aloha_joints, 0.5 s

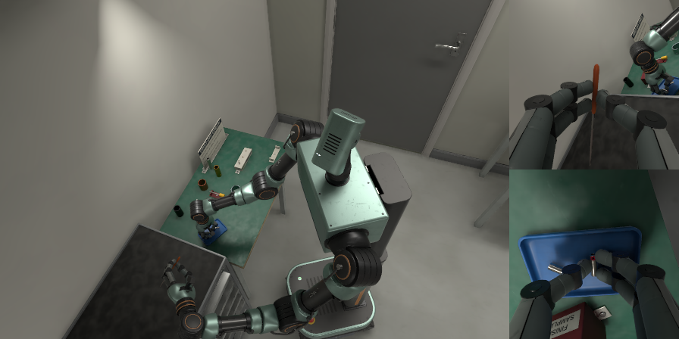R joints 28 2 51 2 -79 -30, 552 -256 22, 0 0 -100, 88 48 0, 3, tips 0 -11 146, 12 9 147, -12 9 147. L joints 32 4 85 77 -85 -17, 615 41 427, 22 -95 -22, -71 0 -71, 0, tips 0 10 145, 12 -8 146, -12 -8 146. Torso joints 868. Base. Camera 293 512 1533, -1 -58 -81, -98 18 -12
[0.558, 0.068, 1.486, 1.341, -1.477, -0.303, 0.00, 0.000, 0.010, 0.145, 0.012, -0.008, 0.146, -0.012, -0.008, 0.146, 0.481, 0.033, 0.899, 0.028, -1.376, -0.522, 0.02, 0.000, -0.011, 0.146, 0.012, 0.009, 0.147, -0.012, 0.009, 0.147, 0.868, 0.000, 0.000, 0.000]

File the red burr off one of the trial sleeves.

[0.558, 0.069, 1.486, 1.342, -1.477, -0.303, 0.00, 0.000, -0.005, 0.138, 0.012, 0.003, 0.142, -0.012, 0.003, 0.142, 0.508, 0.054, 0.853, 0.047, -1.361, -0.572, 0.00, 0.000, -0.009, 0.145, 0.012, 0.008, 0.146, -0.012, 0.008, 0.146, 0.868, 0.000, 0.000, 0.000]
